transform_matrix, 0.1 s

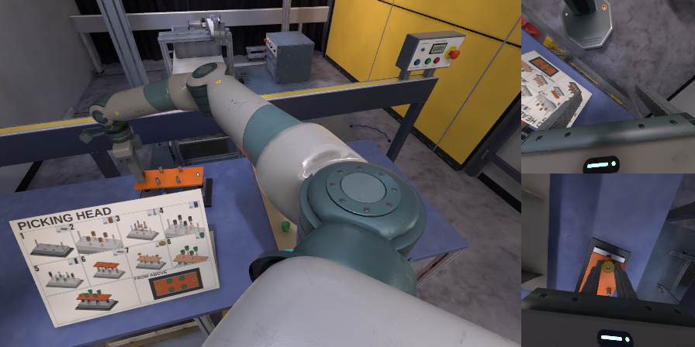R 741 -407 117, 0 0 -100, 73 -69 0, 29. L 498 155 367, 0 0 -100, 0 100 0, 128. Base. Head -62 45. Camera 94 -73 720, 33 -63 -70, -89 -46 0
right matrix: 0.688 0.726 -0.001 0.741 0.726 -0.688 0.000 -0.407 -0.001 -0.001 -1.000 0.117; gripper: 0.029
left matrix: -1.000 0.000 -0.002 0.498 0.000 1.000 0.001 0.155 0.002 0.001 -1.000 0.367; gripper: 0.128
base: 0.000 0.000 0.000
head: -1.089 0.778

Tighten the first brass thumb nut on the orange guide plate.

right matrix: 0.978 0.208 -0.002 0.741 0.208 -0.978 0.002 -0.406 -0.002 -0.002 -1.000 0.116; gripper: 0.000
left matrix: -1.000 0.000 -0.001 0.498 0.000 1.000 0.000 0.155 0.001 0.000 -1.000 0.366
